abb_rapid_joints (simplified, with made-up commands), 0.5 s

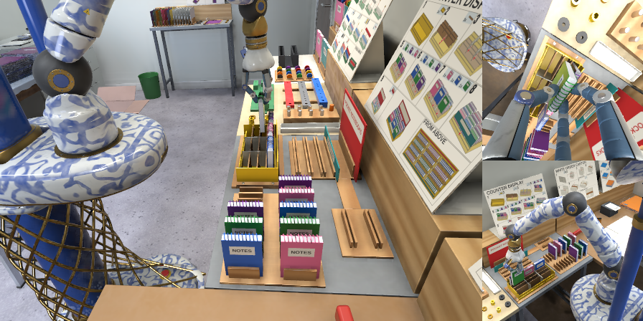R joints -25 32 7 99 -8 46 38, 486 242 162, 6 0 -100, 100 -2 6, 19, tips 0 -15 148, 16 11 148, -16 11 147. Torso joints 575. Base. Camera 498 -624 507, -9 83 -55, 100 6 -6
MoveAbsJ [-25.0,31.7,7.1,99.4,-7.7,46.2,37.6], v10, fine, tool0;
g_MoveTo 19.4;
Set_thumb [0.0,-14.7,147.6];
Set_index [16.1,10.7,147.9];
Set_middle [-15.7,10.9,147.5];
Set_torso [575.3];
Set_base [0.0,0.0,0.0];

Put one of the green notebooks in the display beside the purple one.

MoveAbsJ [-25.1,31.1,6.8,103.7,-8.0,40.0,38.4], v40, fine, tool0;
g_MoveTo 4.6;
Set_thumb [0.0,1.4,139.2];
Set_index [11.2,-0.2,144.0];
Set_middle [-10.6,-0.4,143.6];
Set_base [0.1,0.0,0.0];
